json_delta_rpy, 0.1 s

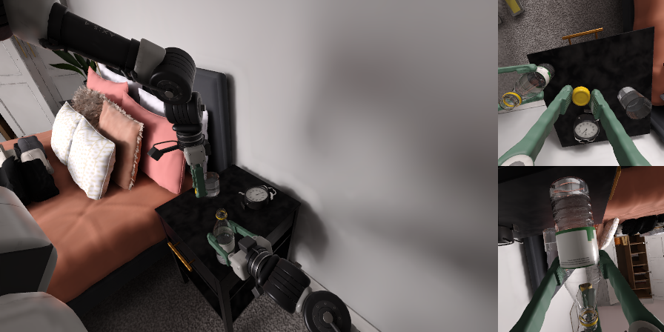R 523 329 118, 25 92 -31, -97 26 0, 55. L 557 440 215, 1 1 -100, 51 86 1, 30. Camera 255 50 626, 67 46 -57, 57 -82 0

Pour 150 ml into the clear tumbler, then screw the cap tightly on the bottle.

{"right": {"grip": 0.43}, "left": {"position": {"x": -5.6, "y": -16.2, "z": 13.1}, "rotation": {"roll": 0.0, "pitch": 0.0, "yaw": 3.1}, "grip": 0.16}}
